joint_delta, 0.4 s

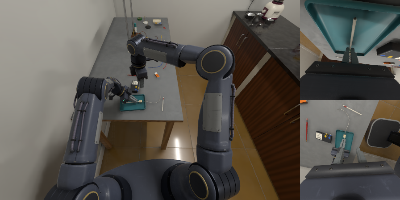R joints -8 50 30 68 -42 79 -59, 553 -30 251, 3 0 -100, -98 -22 -3, 38. L joints -15 77 -30 60 -123 -63 60, 600 13 28, -7 -63 -78, 100 -6 -4, 4. Torso joints 522. Camera 48 -11 767, 59 -9 -80, -14 -99 0

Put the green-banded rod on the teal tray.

L503506501500504509495497
